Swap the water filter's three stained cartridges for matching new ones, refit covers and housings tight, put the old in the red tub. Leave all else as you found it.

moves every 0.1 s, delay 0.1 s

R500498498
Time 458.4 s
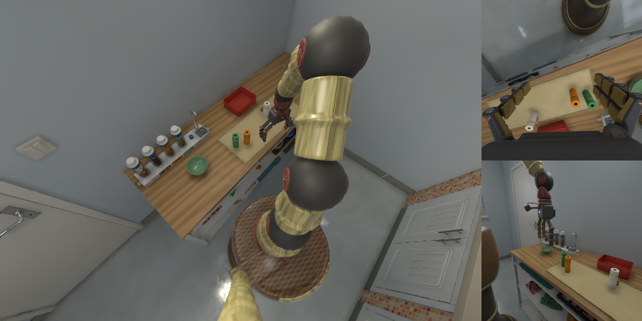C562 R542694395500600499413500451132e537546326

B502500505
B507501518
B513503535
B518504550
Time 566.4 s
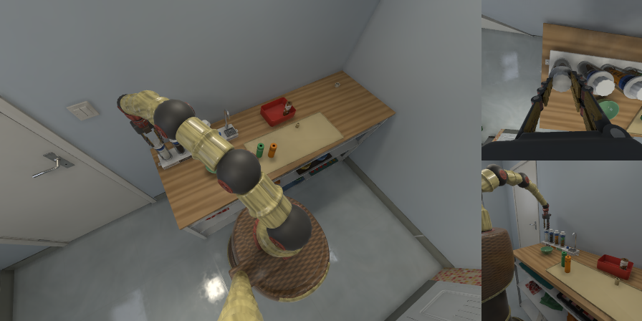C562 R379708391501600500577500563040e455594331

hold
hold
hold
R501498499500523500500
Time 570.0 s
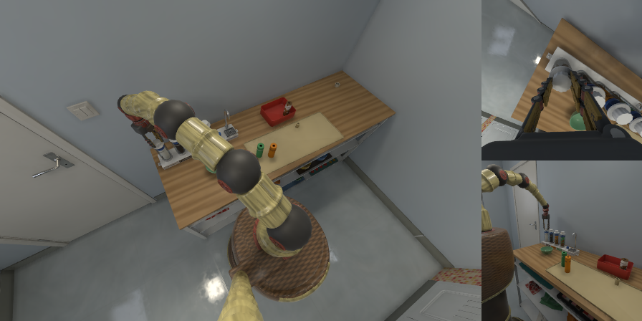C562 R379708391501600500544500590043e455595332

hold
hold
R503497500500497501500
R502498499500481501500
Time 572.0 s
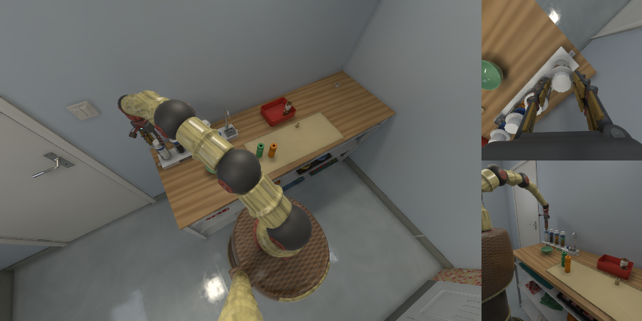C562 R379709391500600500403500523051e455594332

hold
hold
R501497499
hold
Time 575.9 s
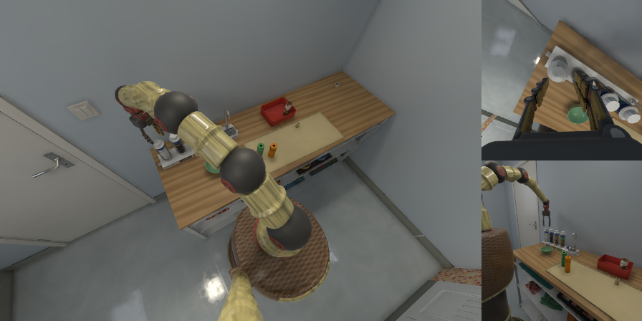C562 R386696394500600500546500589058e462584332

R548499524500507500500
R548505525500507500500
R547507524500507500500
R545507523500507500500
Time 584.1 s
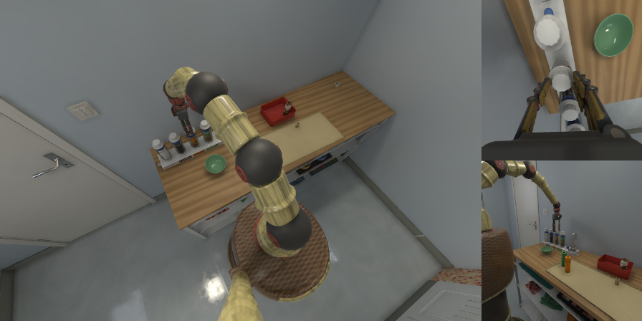C562 R421707414500600500511500401051e477583343

R502499499499555500500
R502498500500555500500
R502498500500555500500
R501498499500555501500
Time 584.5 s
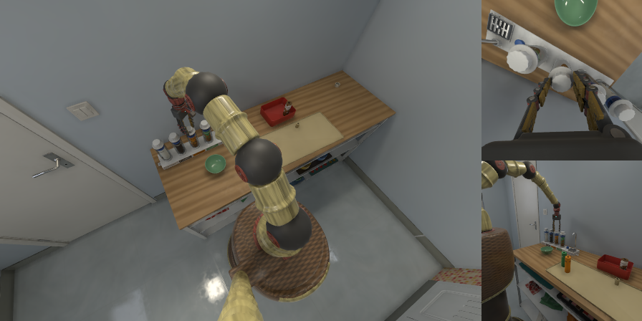C562 R422707414500600500434500425051e477583343

R502498499500555501500
R502498499500555500500
R502498500500555500500
R501499499500555500500
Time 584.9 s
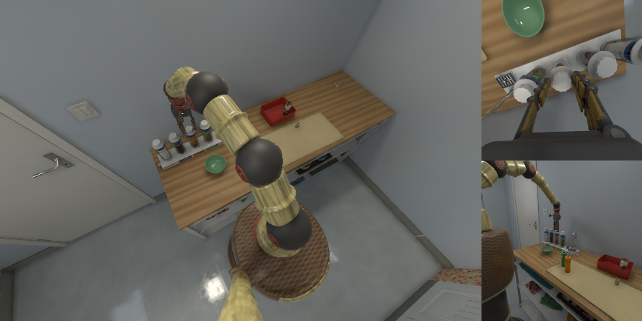C562 R421707414500600500400500499051e477582343

R501498499500555500500
R502498499500555501500
R502498499500555501500
R502498499500556500500
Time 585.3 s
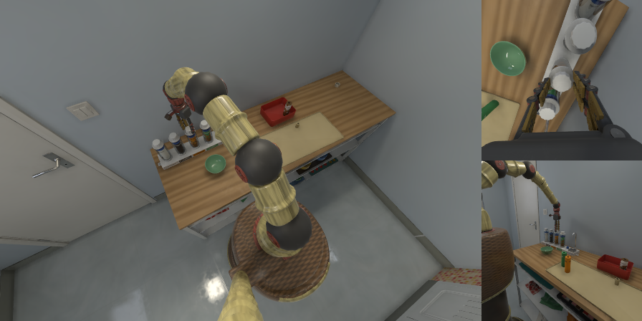C562 R422708414500600501432500573051e477582343

R501498499500556500500
R501498500500555501500
R502498500500555501500
R502498499500555500500
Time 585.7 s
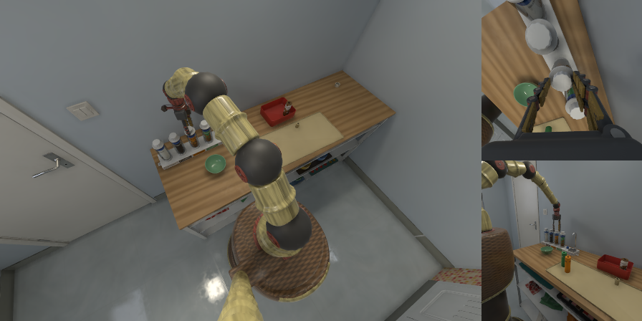C562 R422708414500600500509500600051e477583343

R501498499500551500500
R501498499500532501500
hold
R502498499500501500500
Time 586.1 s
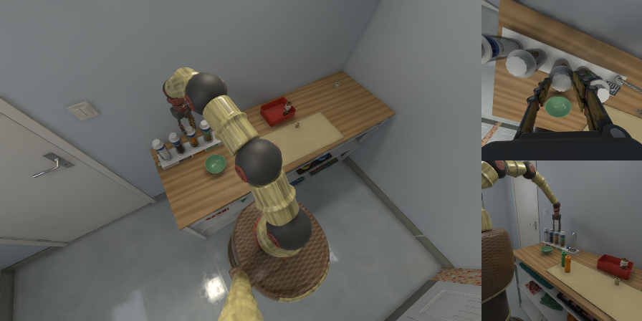C562 R422708414500600500564500577051e477583343

R502498499500500500476
hold
hold
hold
hold
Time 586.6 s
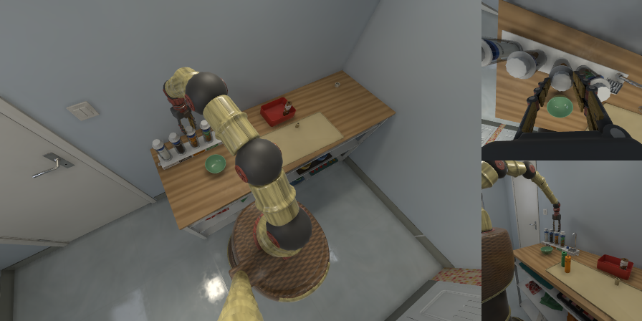C562 R422707414500600500564500577046e477583343

hold
hold
hold
hold
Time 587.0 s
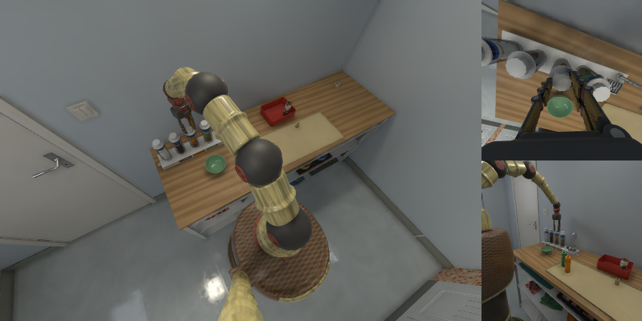C562 R422707414500600500564500577040e477583343

hold
hold
hold
R501498500500477500500
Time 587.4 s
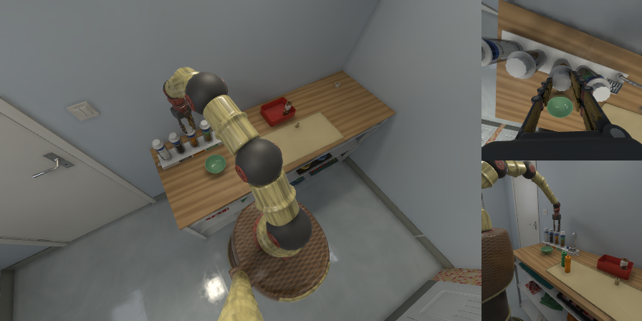C562 R422707414500600500564500577039e477583343

R501498500500453500500
R501498499500445500500
R501498499500445500500
R501498499501445500500
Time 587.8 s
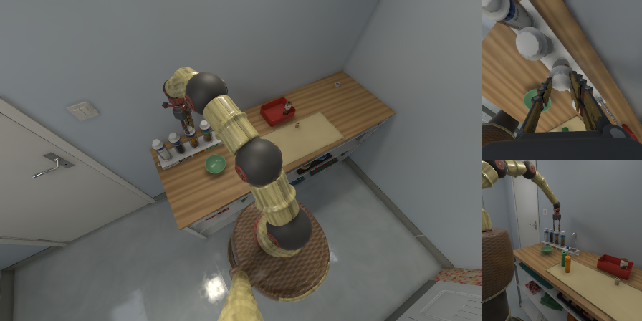C562 R421707414500600500493500600039e477583343

R501498499501445500500
R501498499501445500500
R501498498501445500500
R501498498501444500500
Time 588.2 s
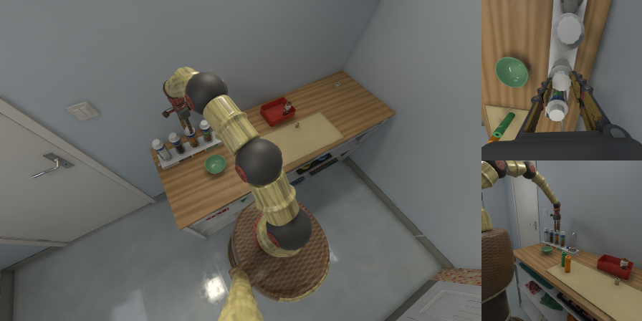C562 R421707414500600500422500562039e477583343

R501498498500444500500
R502498498500445500500
R502498498500445500500
R502498498500445500500
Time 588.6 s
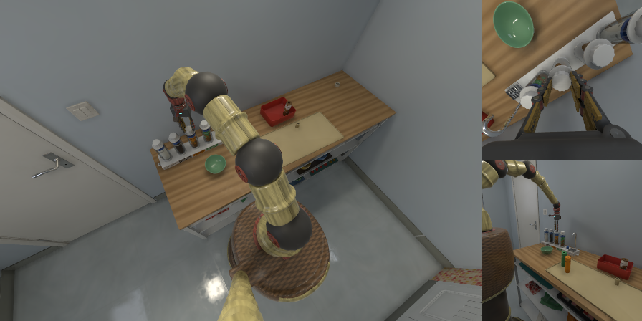C562 R421707414500600500401500483039e477582342

R502498498500445500500
R502498498500445500500
R502498498500445500500
R503498498500444500500
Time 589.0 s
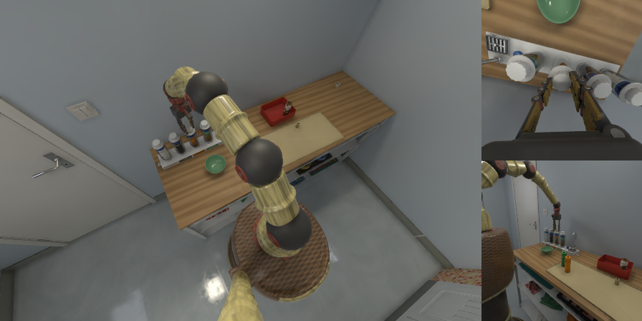C562 R421707414499600500446500416039e477582343

R503498498500444500500
R503498498500445499500
R503498498501445499500
R503498499501445500500
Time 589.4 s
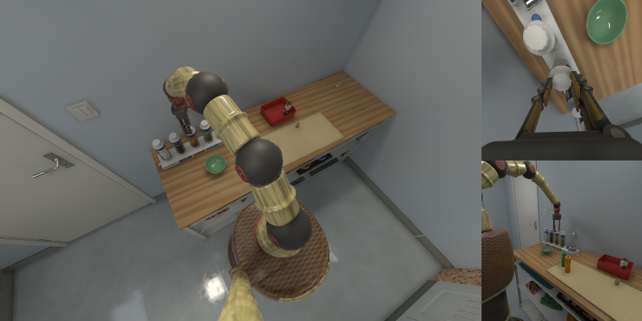C562 R421707414500600499527499404039e478582343

R503498499501445500500
R503498499501445500500
R503498499501445500500
R503498499501444500500
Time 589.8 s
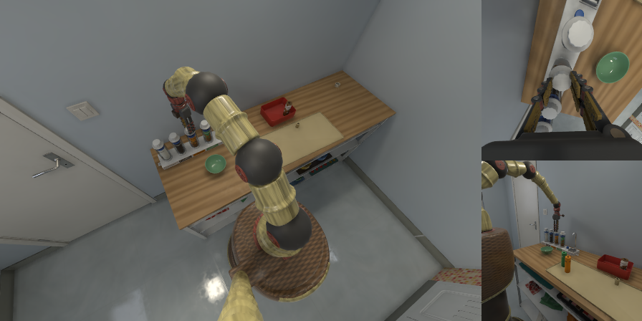C562 R422707414500600499589499455039e477583343

R503498500501444500500
R502498500501445500500
R502498500501449500512
R502498500501468500500
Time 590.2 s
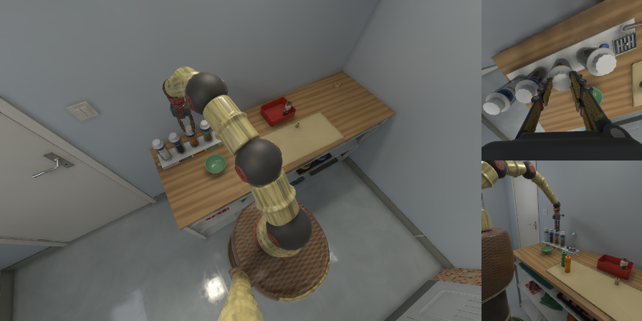C562 R422707414501600499594500534039e477583343

hold
R502498500501498500500
hold
hold
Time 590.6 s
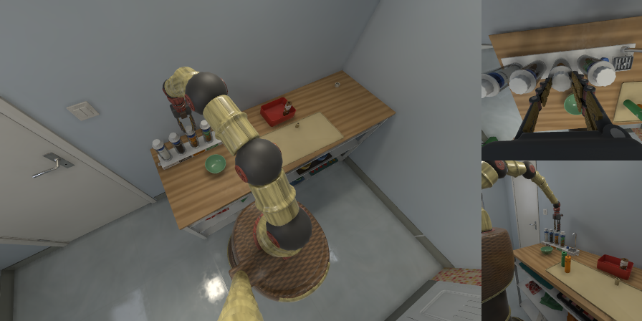C562 R422707414501600500590499544052e477583343

R501498499500504501500
R501498499500524501500
R502498499500544500500
R502498499500553500500
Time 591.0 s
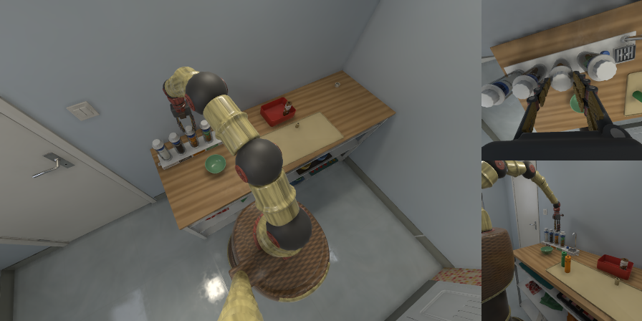C562 R422707414500600500599500511052e477582343

R501499499500555500500
R501499499500556501500
R502498500500555501500
R502497500500555500500
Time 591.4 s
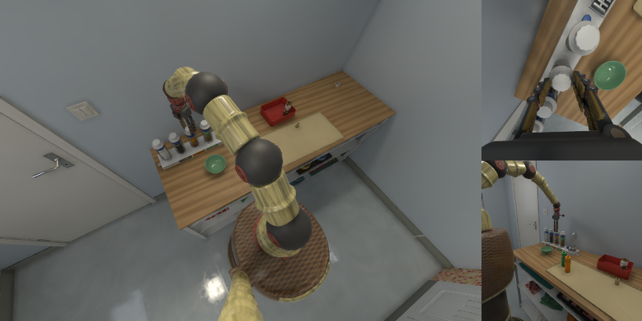C562 R422707414500600500575500433052e477582343

R502498499499555500500
R501499499499555500500
R502498500500555500500
R502498500500555500500
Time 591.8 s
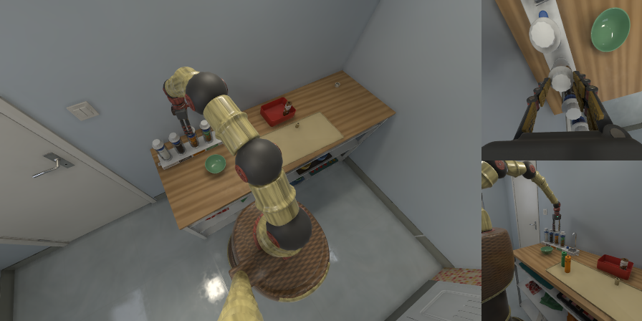C562 R422707414500600499501499400052e477583343

R502498499500555501500
R502498499500556500500
R502497499500556500500
R501498499500555500500
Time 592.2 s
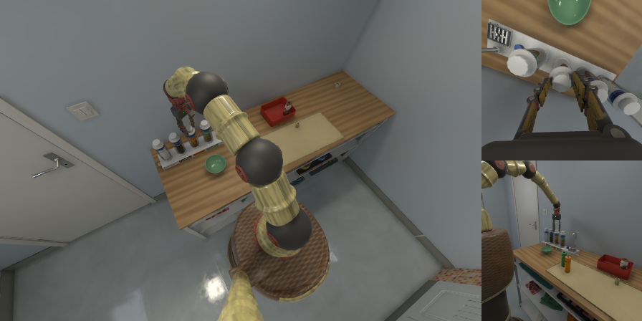C562 R422707414500600500426500433052e477582343

R501499499500555500500
R501498499500555501500
R502498499500555501500
R502498499500555500500
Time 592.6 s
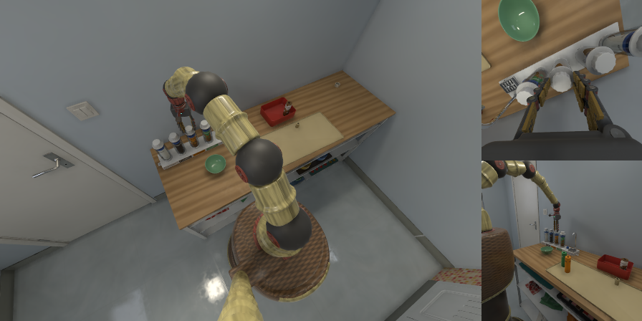C562 R422707414500600500400500510052e478582343

R502498500500555500500
R501498500500555501500
R502498499500555501500
R502498499500555500500
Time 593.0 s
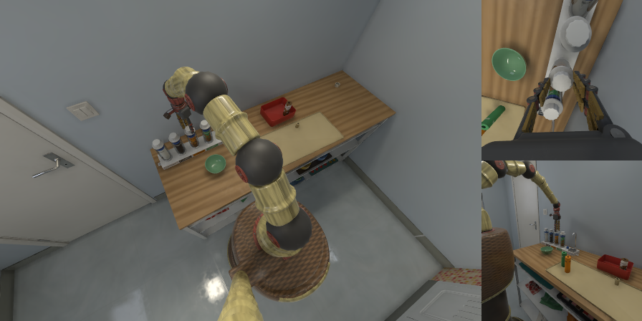C562 R422707414500600501440500580052e477582343

R501498499500555500500
R501498499500555501500
R502498499500555501500
R502498499500555500500
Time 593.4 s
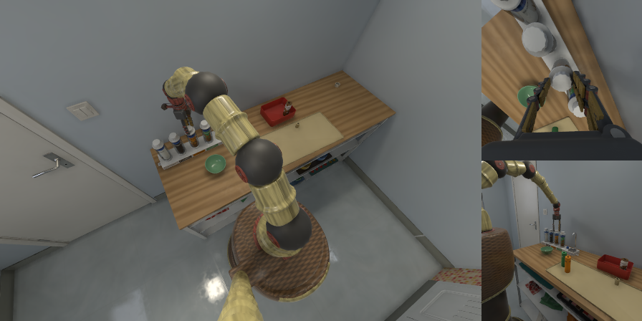C562 R422707414500600500519500598052e477582343

R502498499500552500500
R501498500500532501500
R501498500500511501500
hold
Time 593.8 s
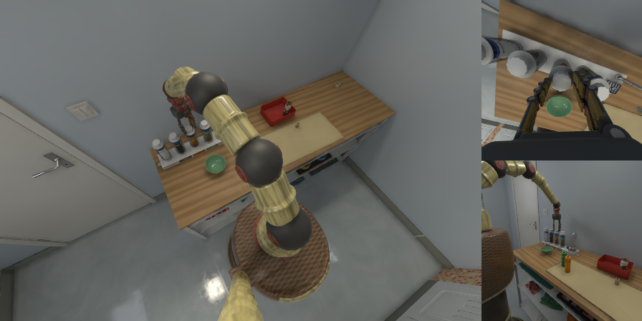C562 R422707414500600500564500577052e477582343

R502498499500500500476
hold
hold
hold
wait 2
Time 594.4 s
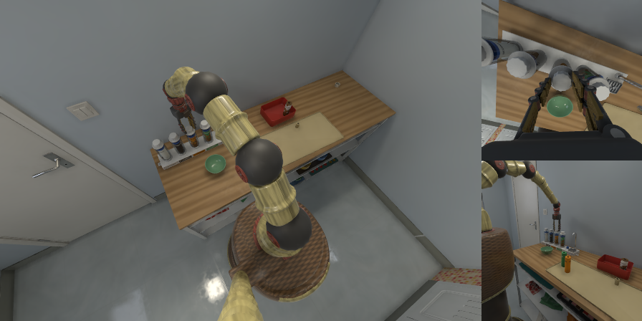C562 R422707414500600500564500577041e477582343

hold
hold
hold
hold
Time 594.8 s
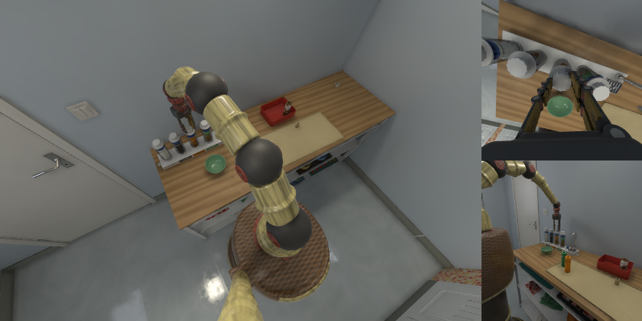C562 R422707414500600500564500577040e477582343

hold
hold
R501498500500477500500
R501498500500453500500
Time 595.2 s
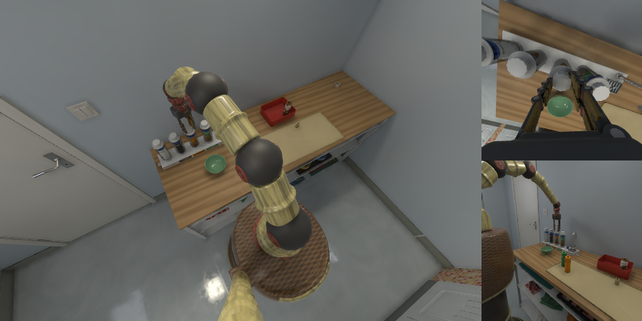C562 R422707414500600500561500580039e477582343

R501498499500445500500
R501498499500445500500
R501498499501445500500
R501498499501445500500
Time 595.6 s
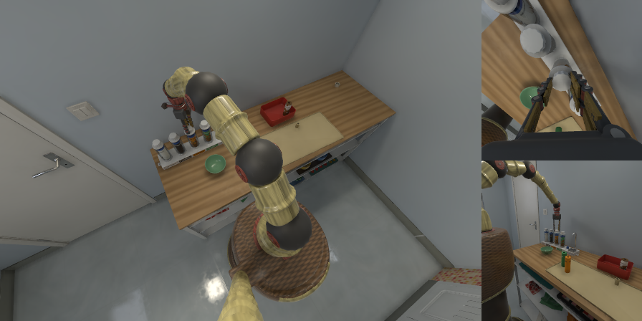C562 R421707414500600500483500599039e477582343

R501498499501445500500
R501498499501445500500
R501498499501444500500
R501498498501444500500
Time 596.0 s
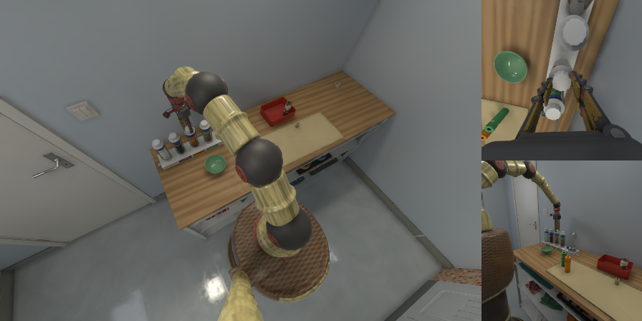C562 R421707414500600500416500554039e477582343

R502498498500445500500
R502498498500445500500
R502498498500445500500
R502498498500445500500
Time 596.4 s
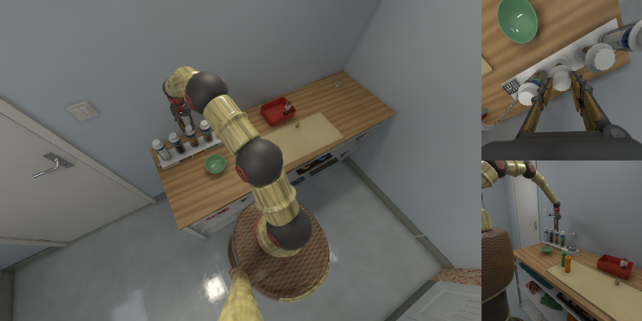C562 R421706414500600500404500473039e477582342

R502498498500445500500
R502498498500445500500
R502498498500444500500
R503498498500444500500
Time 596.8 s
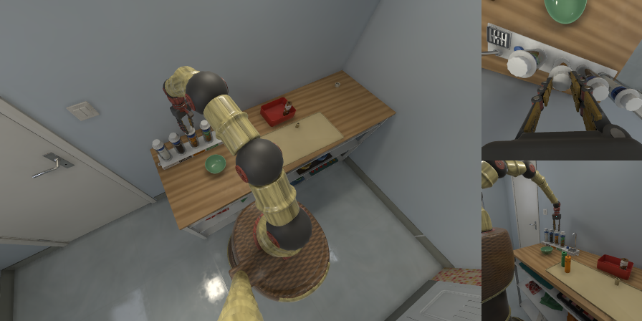C562 R421706414499600500455500411039e478582342

R503498498500445500500
R503498498501445499500
R503498499501445500500
R503498499501445500500
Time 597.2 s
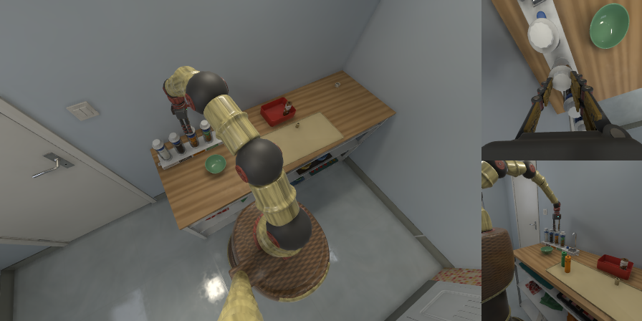C562 R421706414500600499536499407039e478582342

R503498499501445500500
R503498499501444500500
R503498499501444500500
R503498499501445500500
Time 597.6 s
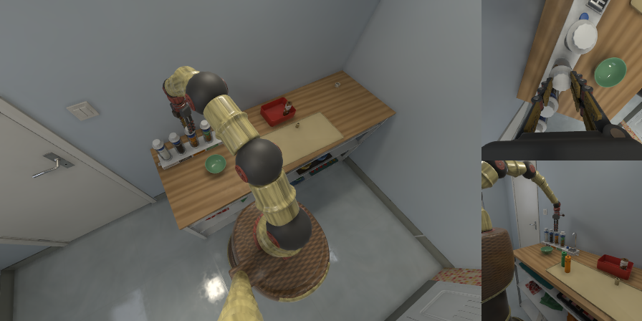C562 R422706414500600499594499465039e478582343

R502498499501445500500
R502498500501449500512
R502498500501468500500
hold
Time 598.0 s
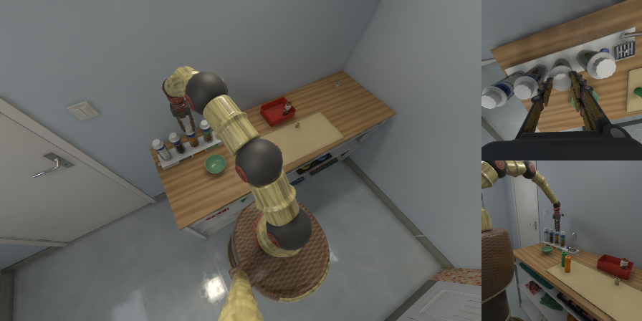C562 R421706414501600499592500539039e477582343

R502498500500498500500
hold
hold
R502498498501504501500
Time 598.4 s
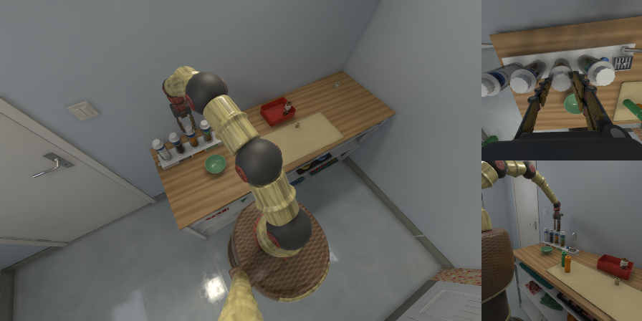C562 R422706415501600499590500544051e477583343

R501498498501522501500
R501498499500541500500
R501498500500550500500
R502499500500551500500
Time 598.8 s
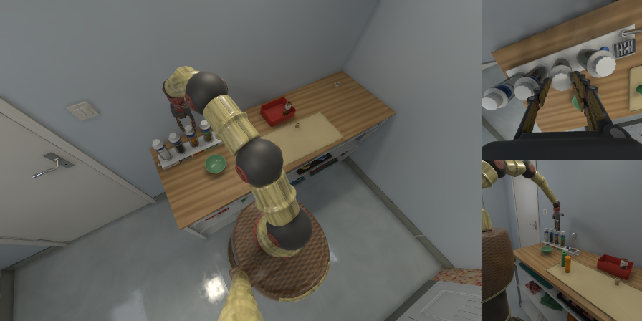C562 R421706414500600500600500503051e477582343

R502499500500551500500
R502498500500552501500
R501497499500552501500
R502498499500548500500
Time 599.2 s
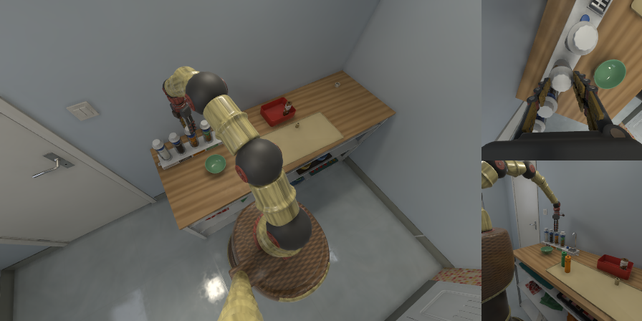C562 R422706414500600500573500432052e478582343

R502498499500529500500
R501498499500510500500
hold
R501498500500500500476
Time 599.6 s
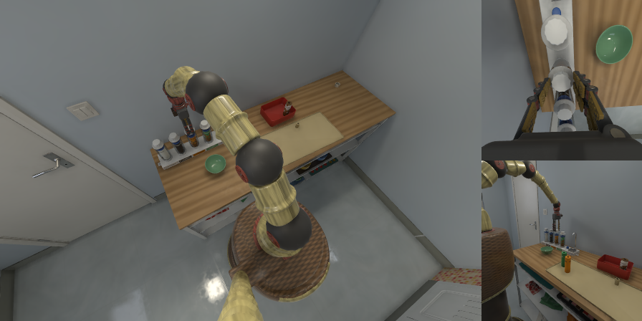C562 R421706414500600500544500410052e477582343

hold
hold
hold
hold
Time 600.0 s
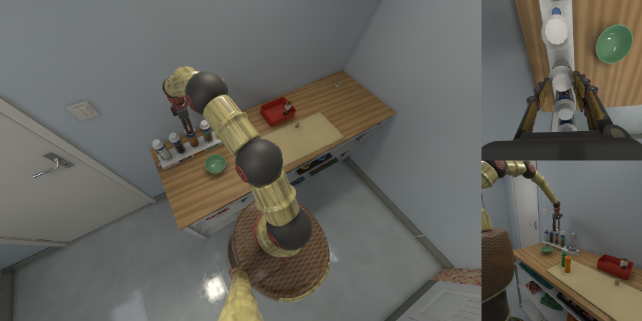C562 R421706414500600500544500410050e477582343

R502498499
hold
hold
hold
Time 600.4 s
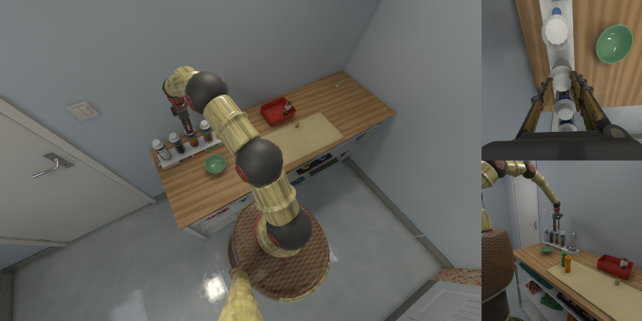C562 R421706414500600500544500410040e477582342

hold
R502498499500496500500
R502498499500478500500
R502498499500459500500
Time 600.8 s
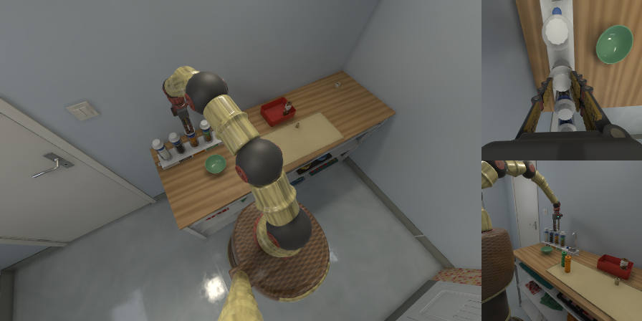C562 R422706414500600500550500413039e478582342

R502498499500450500500
R502498499500449500500
R502498499500449500500
R502498499500449500500
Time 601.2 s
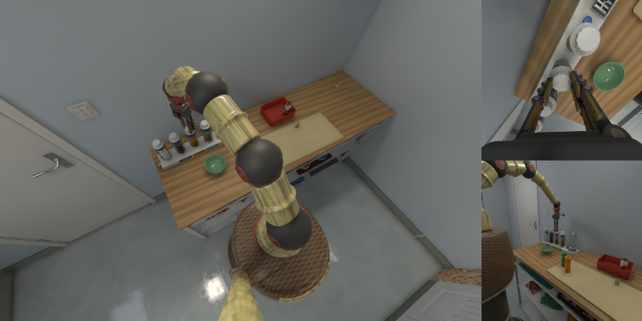C562 R421706414500600500595500470039e478582343

R502498499500449500500
R502498499500452500500
R502497499500470500500
R502495499500489500500
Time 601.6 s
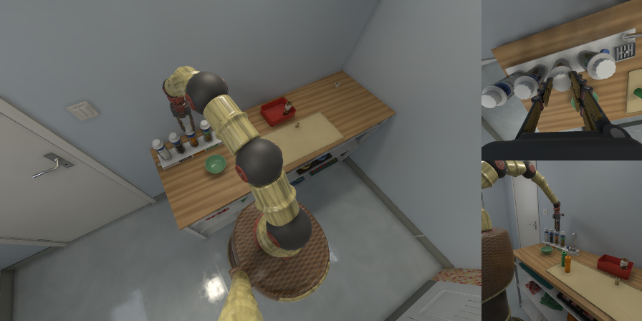C562 R421706414500600499592500540039e478582343

R502493499
R502493499
R501495500
R501496500
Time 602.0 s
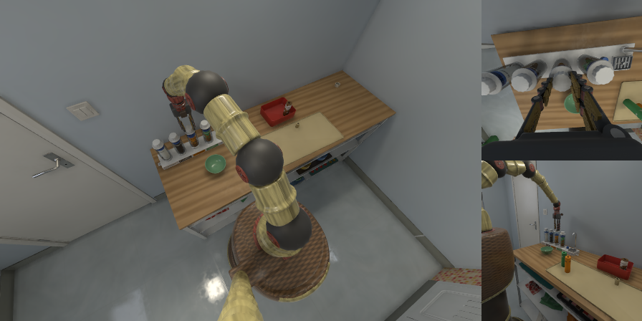C562 R422704414500600499590500543039e478581342

hold
hold
R502493499
R502486499
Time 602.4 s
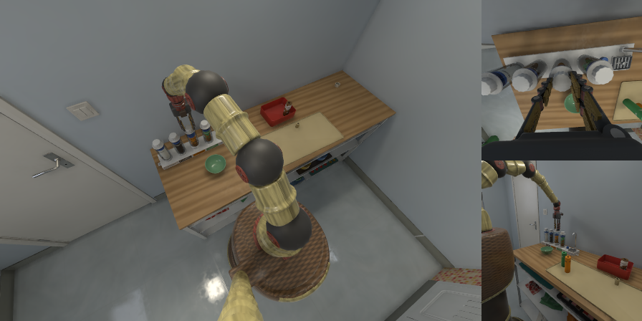C562 R422704414500600499590500543039e478581342

R501474499
R501464499
R502454500500501500500
R502448500
